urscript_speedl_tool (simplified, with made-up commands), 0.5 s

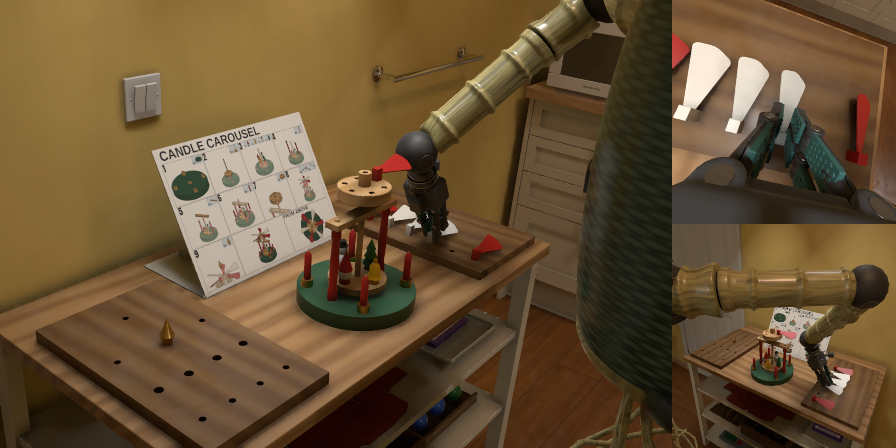R 266 694 1550, 31 87 38, 77 0 -63, 13. Base. Camera 752, 2 41 91, 100 -6 0

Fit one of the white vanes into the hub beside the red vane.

speedl(in_tool([0.061, -0.002, -0.114, 0.08, 0.01, -0.15]), a=5)
rq_move(255)
set_base([0.000, 0.000, 0.000])
